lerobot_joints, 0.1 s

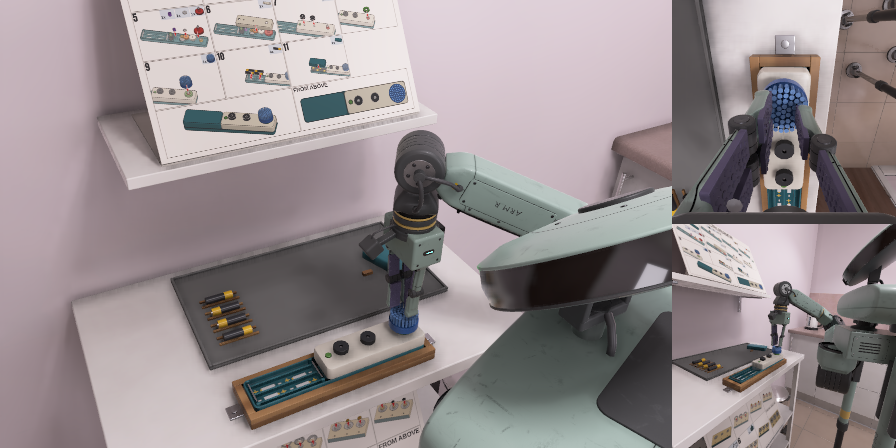R joints 102 111 -48 121 -48 111 -35, 466 -159 969, 0 0 -100, -94 34 0, 20. Torso joints 495. Base. Camera 38 475 1611, 56 -62 -55, -73 -68 1
{"j1.pos": 102.4, "j2.pos": 110.9, "j3.pos": -47.7, "j4.pos": 121.1, "j5.pos": -47.7, "j6.pos": 110.7, "j7.pos": -35.2, "grip.pos": 17, "t1.pos": 495.2, "forward.pos": 0.0, "left.pos": 0.0, "turn_left.pos": 0.0}

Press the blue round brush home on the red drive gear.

{"j1.pos": 102.4, "j2.pos": 110.9, "j3.pos": -47.7, "j4.pos": 121.1, "j5.pos": -47.7, "j6.pos": 110.6, "j7.pos": -35.1, "grip.pos": 12, "t1.pos": 495.2, "forward.pos": 0.0, "left.pos": 0.0, "turn_left.pos": 0.0}
